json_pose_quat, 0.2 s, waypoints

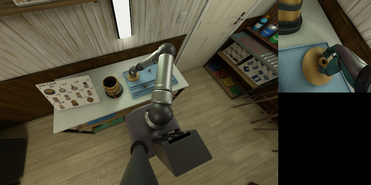R 632 -25 41, 0 0 -100, 77 64 0, 34, tips 15 18 125, 24 67 126, 6 67 126, -10 40 66, -21 39 59. Base. Camera 1 131 918, 41 -15 -90, -35 -94 0
{"arm": {"position": [0.632, -0.025, 0.041], "rotation": [0.000, 0.423, 0.906, 0.002], "gripper": 0.034, "thumb": [0.015, 0.018, 0.125], "index": [0.024, 0.067, 0.126], "middle": [0.006, 0.067, 0.126], "ring": [-0.010, 0.040, 0.066], "little": [-0.021, 0.039, 0.059]}, "base": [0.000, 0.000, 0.000]}

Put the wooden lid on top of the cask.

{"arm": {"position": [0.632, -0.027, 0.040], "rotation": [-0.004, 0.423, 0.906, 0.001], "gripper": 0.017, "thumb": [0.017, 0.039, 0.120], "index": [0.023, 0.060, 0.124], "middle": [0.005, 0.061, 0.122], "ring": [-0.010, 0.040, 0.063], "little": [-0.020, 0.039, 0.056]}}
